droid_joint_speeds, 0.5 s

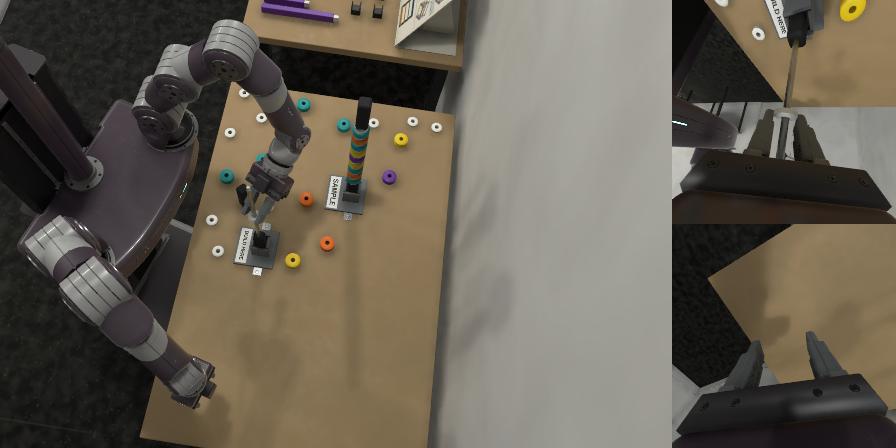R joints 21 26 22 109 0 23 -21, 387 -313 163, 0 0 -100, 0 100 0, 60. L joints 10 29 6 129 -125 -54 20, 328 89 247, -15 -70 -70, 98 -21 -1, 30. Torso joints 679. Base. Camera 682 -371 1568, -12 36 -93, 92 40 4

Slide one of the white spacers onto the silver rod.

[0.00, 0.00, 0.00, 0.00, 0.00, 0.00, 0.00, 0.36, 0.00, 0.51, 0.29, -0.29, 0.39, 0.25, -0.59, 0.79, 0.000, 0.000, 0.000, 0.000]
